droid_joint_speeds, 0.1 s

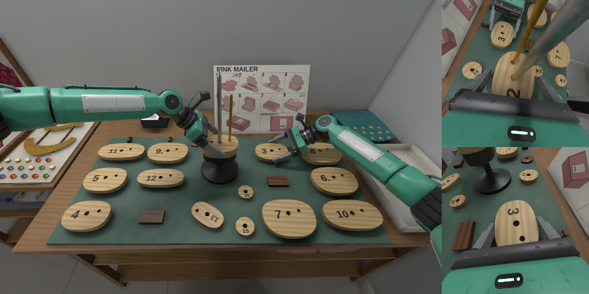R joints 57 41 -61 67 120 -70 98, 692 -211 840, 0 82 -57, 100 1 1, 90. L joints 98 32 -110 93 132 -39 134, 618 7 951, -1 -70 -71, -99 -7 9, 105. Torso joints 603. Base. Head 0 44. Camera 138 0 1398, 72 0 -70, 0 -100 0

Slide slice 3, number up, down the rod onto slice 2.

[0.11, 0.09, 0.04, 0.19, -0.01, -0.05, 0.21, 0.27, 0.13, 0.08, 0.04, 0.09, 0.01, -0.09, 0.09, 0.05, 0.001, 0.000, 0.000, 0.00, 0.00, 0.00]
